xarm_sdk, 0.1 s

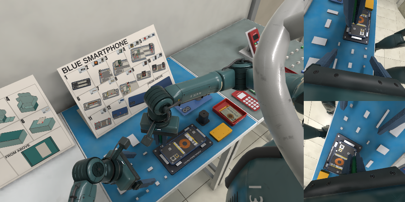R 404 -96 890, 0 0 -100, 88 47 0, 12. L 403 9 867, -16 -62 -76, -97 26 0, 100. Base. Camera 151 191 1525, 46 -48 -75, -77 -64 -7
right.set_servo_cartesian([404.0, -95.6, 890.5, -180.0, 0.2, 118.3])
right.set_gripper_position(95)
left.set_servo_cartesian([402.8, 9.1, 867.4, -179.9, -40.1, -104.9])
left.set_gripper_position(772)
base.move(0.0, 0.0, 0.0)

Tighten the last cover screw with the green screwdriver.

right.set_servo_cartesian([398.1, -95.7, 891.5, -179.9, 0.0, 148.1])
right.set_gripper_position(0)
left.set_servo_cartesian([402.9, 9.2, 866.9, -180.0, -40.1, -104.8])
base.move(0.1, 0.0, 0.0)
